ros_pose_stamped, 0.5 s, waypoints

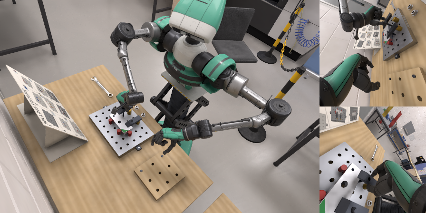R 420 -33 99, -21 -4 -98, -1 -100 4, 13, tips 16 26 124, 16 64 125, 7 45 63, -10 42 56, -22 41 51. L 452 278 151, 57 2 -82, -35 91 -22, 32, tips 15 -14 124, 15 -79 125, 6 -44 74, -10 -40 66, -21 -39 60. Base. Camera 850 564 970, -51 -43 -75, -75 64 14
right_pose: {position: {x: 0.4199, y: -0.0331, z: 0.0985}, orientation: {x: 0.994, y: -0.005, z: -0.107, w: 0.019}}
right_gripper: {position: 0.0133}
right_thumb: {thumb_x: 0.0160, thumb_y: 0.0263, thumb_z: 0.1241}
right_index: {index_x: 0.0160, index_y: 0.0641, index_z: 0.1253}
right_middle: {middle_x: 0.0067, middle_y: 0.0451, middle_z: 0.0628}
right_ring: {ring_x: -0.0097, ring_y: 0.0423, ring_z: 0.0562}
right_little: {little_x: -0.0217, little_y: 0.0413, little_z: 0.0510}
left_pose: {position: {x: 0.4523, y: 0.2779, z: 0.1506}, orientation: {x: -0.206, y: 0.932, z: -0.055, w: 0.294}}
left_gripper: {position: 0.0325}
left_thumb: {thumb_x: 0.0146, thumb_y: -0.0139, thumb_z: 0.1243}
left_index: {index_x: 0.0150, index_y: -0.0789, index_z: 0.1250}
left_middle: {middle_x: 0.0064, middle_y: -0.0438, middle_z: 0.0743}
left_ring: {ring_x: -0.0098, ring_y: -0.0399, ring_z: 0.0661}
left_little: {little_x: -0.0210, little_y: -0.0387, little_z: 0.0600}
base: {forward: 0.0000, left: 0.0000, turn_left: 0.000}

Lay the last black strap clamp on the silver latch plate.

right_pose: {position: {x: 0.4191, y: -0.0324, z: 0.0969}, orientation: {x: 0.994, y: -0.004, z: -0.106, w: 0.017}}
right_gripper: {position: 0.0000}
right_thumb: {thumb_x: 0.0170, thumb_y: 0.0397, thumb_z: 0.1205}
right_index: {index_x: 0.0170, index_y: 0.0520, index_z: 0.1221}
right_middle: {middle_x: 0.0066, middle_y: 0.0446, middle_z: 0.0630}
right_ring: {ring_x: -0.0099, ring_y: 0.0415, ring_z: 0.0569}
right_little: {little_x: -0.0214, little_y: 0.0413, little_z: 0.0510}
left_pose: {position: {x: 0.4520, y: 0.2779, z: 0.1499}, orientation: {x: -0.205, y: 0.932, z: -0.054, w: 0.294}}
left_gripper: {position: 0.0321}
left_thumb: {thumb_x: 0.0147, thumb_y: -0.0147, thumb_z: 0.1243}
left_index: {index_x: 0.0151, index_y: -0.0794, index_z: 0.1249}
left_middle: {middle_x: 0.0064, middle_y: -0.0438, middle_z: 0.0744}
left_ring: {ring_x: -0.0099, ring_y: -0.0400, ring_z: 0.0659}
left_little: {little_x: -0.0207, little_y: -0.0386, little_z: 0.0599}
base: {forward: 0.0000, left: 0.0001, turn_left: 0.001}
